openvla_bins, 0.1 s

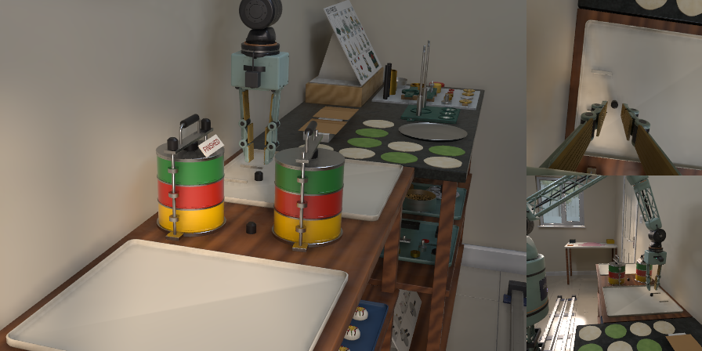R -11 -56 1756, -2 95 31, 95 12 -30, 36. Camera 573, 2 -95 -31

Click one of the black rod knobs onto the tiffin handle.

128 135 131 128 128 128 52
